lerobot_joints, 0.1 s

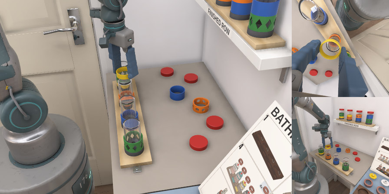R joints -43 -7 130 2 58 -19, 262 224 151, -3 2 -100, -87 50 4, 55. Torso joints 32. Camera 509 -570 639, -16 79 -59, 99 16 -5
{"j1.pos": -42.6, "j2.pos": -7.5, "j3.pos": 129.7, "j4.pos": 2.2, "j5.pos": 58.5, "j6.pos": -18.6, "grip.pos": 61, "t1.pos": 32.5}

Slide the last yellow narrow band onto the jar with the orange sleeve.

{"j1.pos": -42.9, "j2.pos": -7.4, "j3.pos": 130.3, "j4.pos": 2.6, "j5.pos": 57.9, "j6.pos": -18.5, "grip.pos": 55, "t1.pos": 32.5}
